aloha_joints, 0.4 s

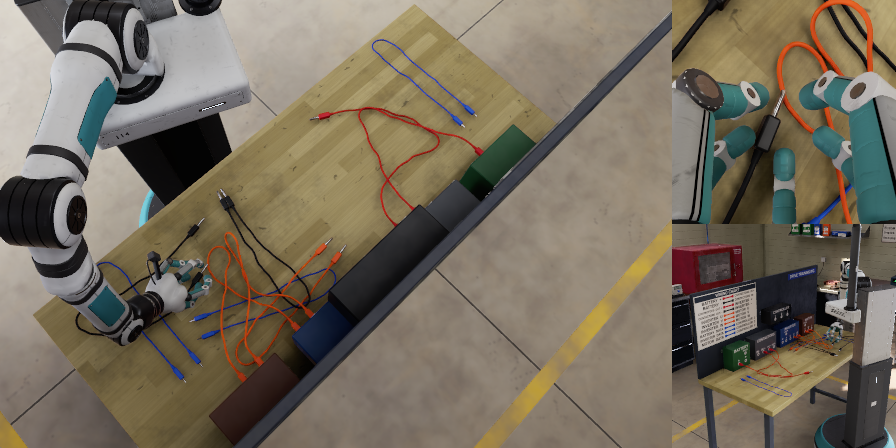R joints 26 74 96 27 54 -65, 382 -51 43, -39 60 -70, 92 33 -22, 46, tips 0 -31 146, 29 -9 146, 18 25 147, -18 26 147, -29 -10 146. Torso joints 932. Base. Camera 759 124 1351, -27 15 -95, 37 93 4
[0.449, 1.284, 1.672, 0.472, 0.950, -1.134, 0.29, 0.000, -0.031, 0.146, 0.029, -0.009, 0.146, 0.018, 0.025, 0.147, -0.018, 0.026, 0.147, -0.029, -0.010, 0.146, 0.932, 0.000, 0.000, 0.000]

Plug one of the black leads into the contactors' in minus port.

[0.450, 1.324, 1.638, 0.480, 0.943, -1.136, 0.29, 0.000, -0.031, 0.146, 0.029, -0.009, 0.146, 0.018, 0.025, 0.146, -0.018, 0.026, 0.147, -0.030, -0.010, 0.146, 0.932, 0.000, 0.000, 0.000]
